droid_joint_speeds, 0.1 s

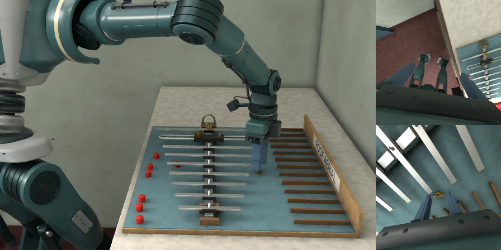R joints 34 102 -70 100 -85 55 -101, 272 -561 43, -1 0 -100, 99 17 -1, 35. L joints 110 14 -81 101 -68 99 -90, 352 -10 337, 0 0 -100, 0 -100 0, 110. Torso joints 386. Base. Camera -775 -1076 564, 77 54 -34, 57 -82 0

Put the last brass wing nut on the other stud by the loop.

[-0.04, -0.06, -0.04, -0.05, -0.03, -0.07, 0.01, 0.68, 0.00, 0.00, 0.00, 0.00, 0.00, 0.00, 0.00, 0.00, 0.000, 0.000, 0.000, 0.00]
